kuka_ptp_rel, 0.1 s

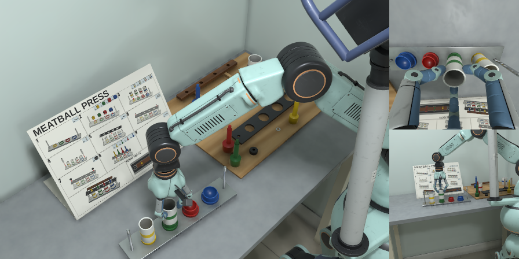R joints -65 41 79 -10 57 4, 230 537 106, -1 0 -100, 41 91 0, 37, tips 0 -26 146, 24 13 146, -22 13 146. Torso joints 239. Base. Camera -393 835 1128, 59 -36 -73, -53 -85 0

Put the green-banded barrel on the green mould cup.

PTP_REL {A1 0.12, A2 0.26, A3 0.17, A4 -0.04, A5 -0.45, A6 -0.03}
GRIP(21.8)
